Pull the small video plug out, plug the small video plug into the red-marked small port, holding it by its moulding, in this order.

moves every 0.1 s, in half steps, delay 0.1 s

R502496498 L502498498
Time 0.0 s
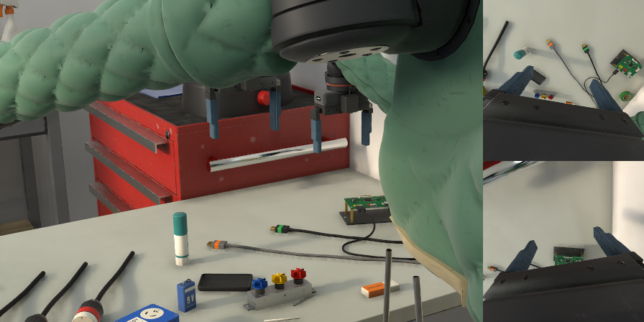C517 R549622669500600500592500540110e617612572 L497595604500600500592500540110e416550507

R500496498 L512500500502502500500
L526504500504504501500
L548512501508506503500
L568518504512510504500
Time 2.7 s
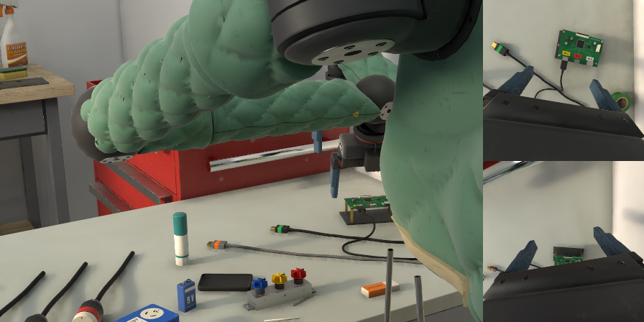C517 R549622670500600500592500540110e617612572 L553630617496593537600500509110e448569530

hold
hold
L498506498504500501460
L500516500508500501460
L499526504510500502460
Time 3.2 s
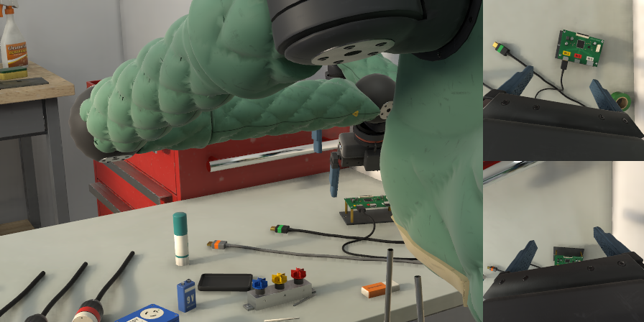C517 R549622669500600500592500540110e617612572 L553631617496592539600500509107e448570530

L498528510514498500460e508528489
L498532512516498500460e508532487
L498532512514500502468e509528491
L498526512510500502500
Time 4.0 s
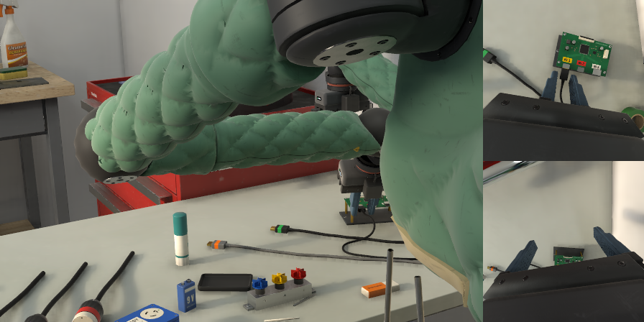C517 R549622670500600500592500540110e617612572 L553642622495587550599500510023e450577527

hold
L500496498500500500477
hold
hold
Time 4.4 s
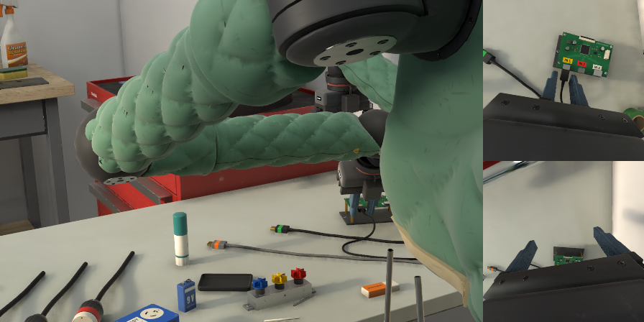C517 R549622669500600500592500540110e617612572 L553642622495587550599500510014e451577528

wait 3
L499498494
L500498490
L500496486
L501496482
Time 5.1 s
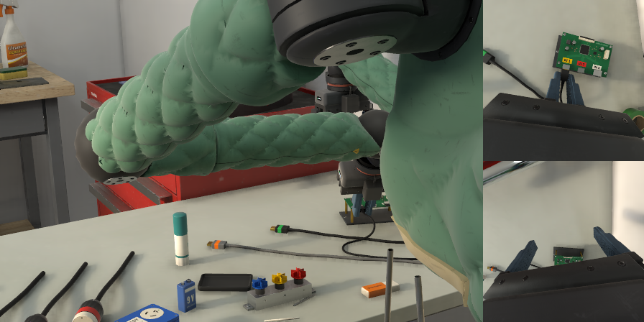C517 R549622670500600500592500540110e617612572 L553642622495586550599500510013e450577527

L501496480
L501496478
L504498486
L509500491
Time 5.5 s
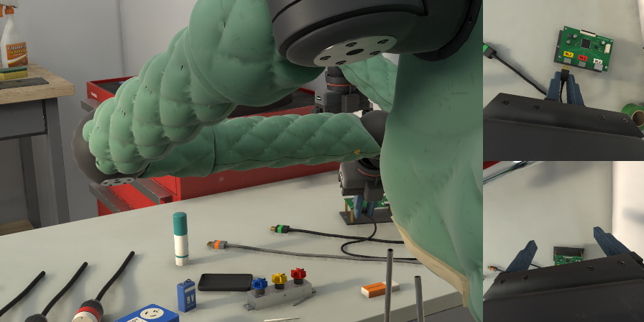C517 R549622669500600500592500540110e617612572 L554642618495587550599500510013e450577526

L515498496
L521496497
L522496499
L522498501
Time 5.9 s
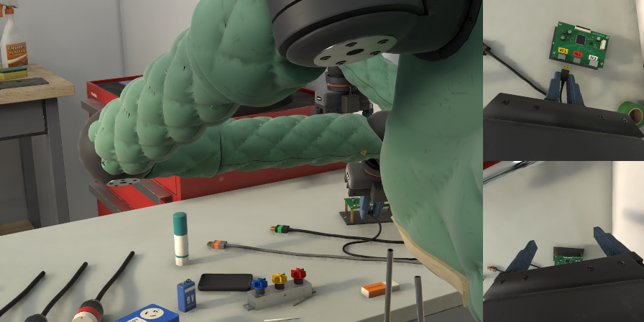C517 R549622670500600500592500540110e617612572 L558642618495587550599500510013e452578528

L516498504
L511496506
L505496505
L501496504
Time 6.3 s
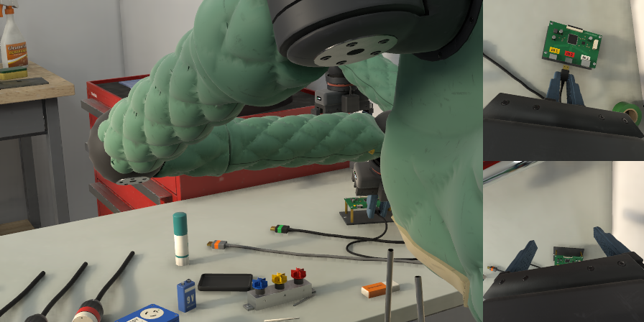C517 R549622669500600500592500540110e617612572 L560642620495587550599500510013e455578530

hold
hold
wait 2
L500498500
L500498502
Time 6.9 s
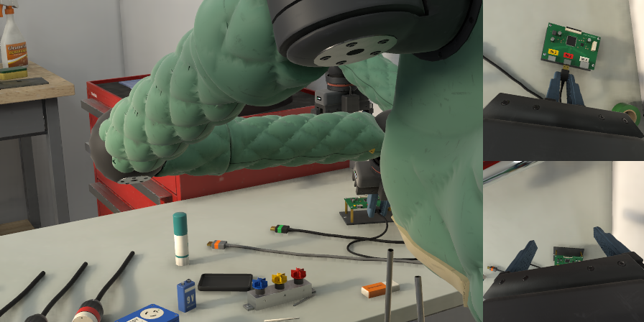C517 R549622669500600500592500540110e617612572 L560642621495587550599500510013e455578530

L500496502
L498496502
L497496504
L497496506
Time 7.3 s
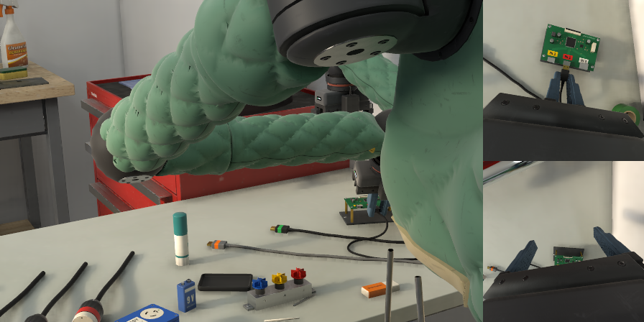C517 R549622669500600500592500540110e617612572 L560642621495587549599500510013e455578530

L497498506
hold
hold
L497498508
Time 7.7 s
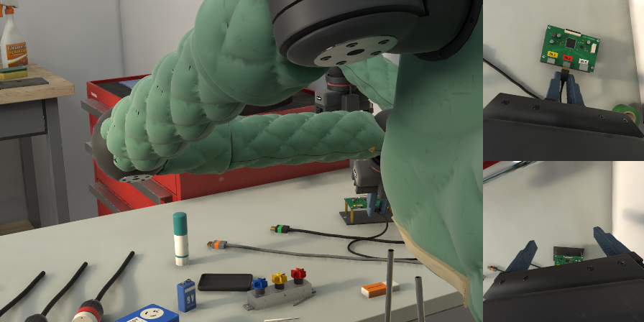C517 R549622669500600500592500540110e617612572 L560642621495587549599500510013e456577531

L498498512
L498498514
L498498514
hold
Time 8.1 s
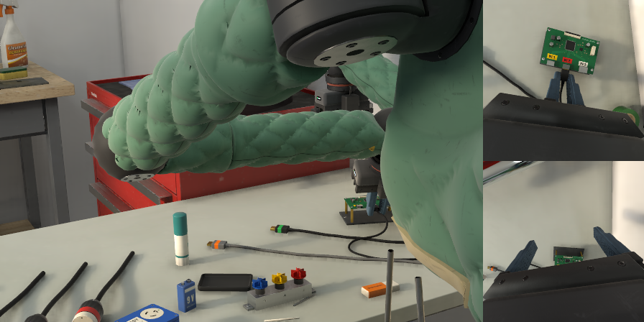C517 R549622669500600500592500540110e617612572 L560642623495587549599500510013e456577531

hold
L497498504
L498498498
L499498496
L499496494
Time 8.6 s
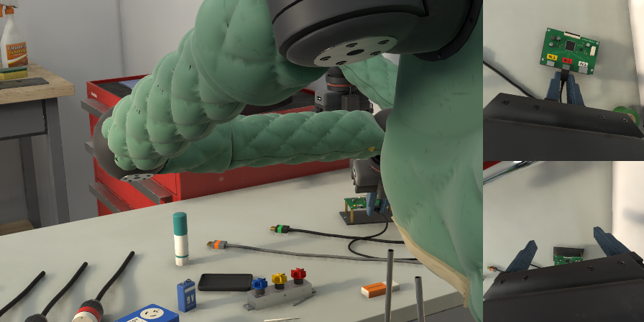C517 R549622670500600500592500540110e617612573 L560642623495587550599500510013e456577531

hold
hold
hold
L499496494500500500521
hold
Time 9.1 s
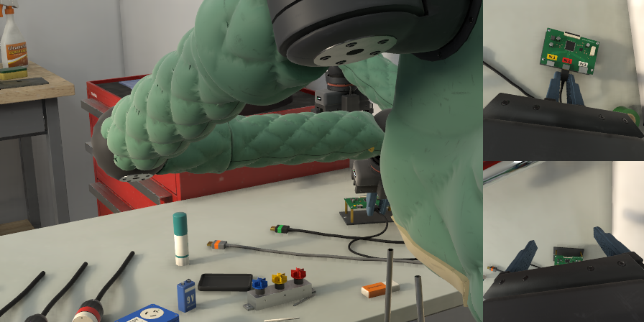C517 R549622670500600500592500540110e617612572 L560642623495587550600500510013e456577531

hold
hold
hold
hold
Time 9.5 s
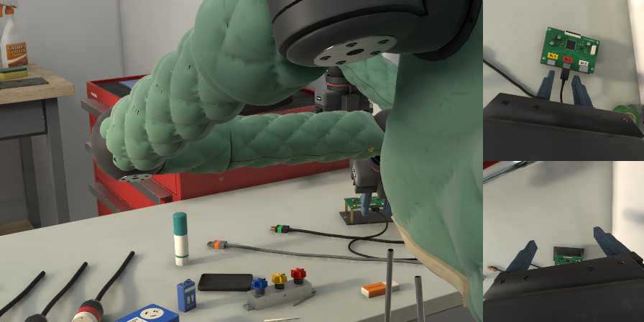C517 R549622669500600500592500540110e617612572 L560642622495587550599500510034e455577531

L501494496
L499484492
L494470485500500500508e492496497
L489454478e483490493
L480442475500500500516e471480491
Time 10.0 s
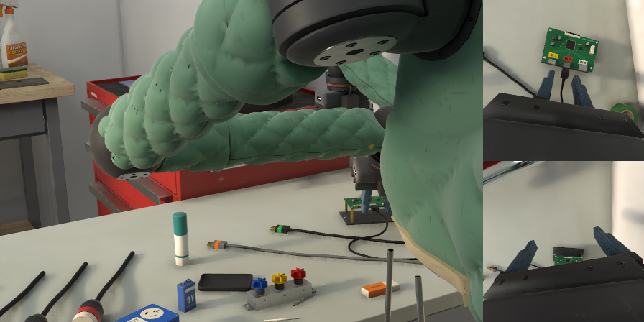C517 R549622670500600500592500540110e617612572 L559638620495587550599500510041e453576530

L465432476e461470490
L457434479500500500507e458470485
L456436483
L464452486
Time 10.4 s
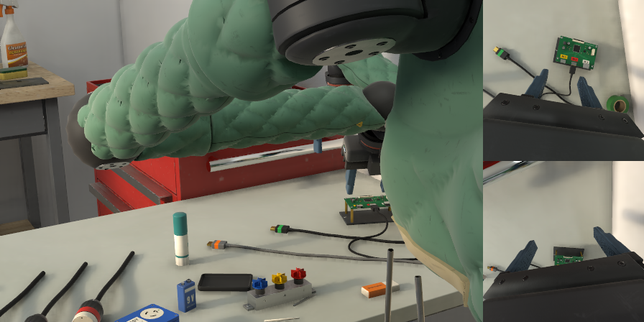C517 R549622669500600500592500540110e617612572 L552625616495587550600500510057e444569527

L471462491
L483478493
L490488496
L496496497500500500503
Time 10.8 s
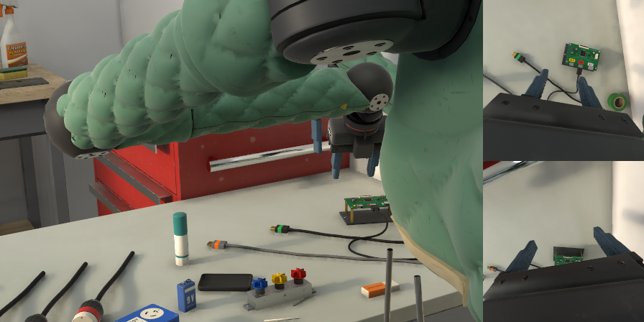C517 R549622669500600500592500540110e617612572 L547619615495587550600500510057e440566526

hold
hold
hold
hold
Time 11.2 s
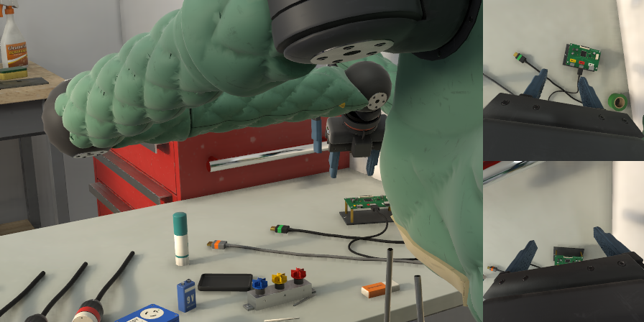C517 R549622669500600500592500540110e617612572 L547619615495587550600500510060e440566526

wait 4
L501498496
hold
hold
L500496498
hold
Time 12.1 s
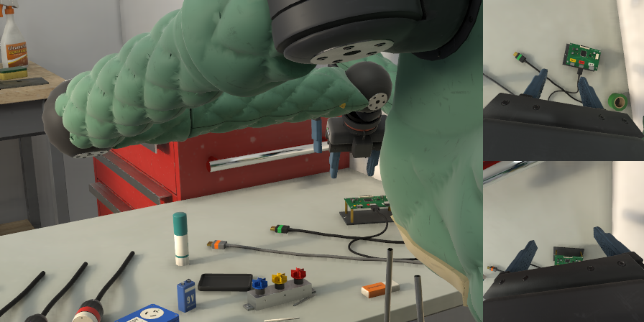C517 R549622669500600500592500540110e617612572 L547619615495587550600500510060e440566526

hold
hold
hold
hold
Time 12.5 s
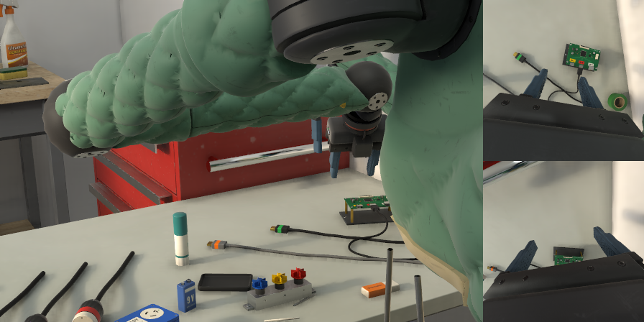C517 R549622669500600500592500540110e617612572 L547619615495587550600500510060e440566526

hold
hold
hold
hold
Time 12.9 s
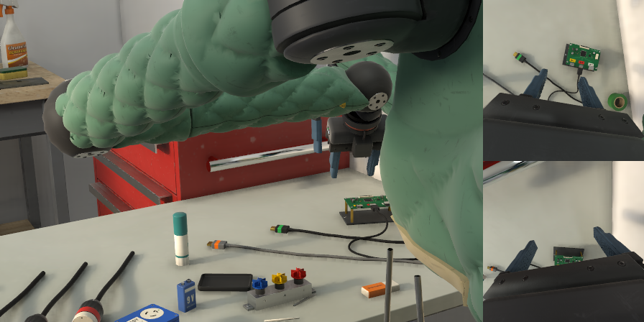C517 R549622669500600500592500540110e617612572 L547619615495587550600500510060e440566526

done
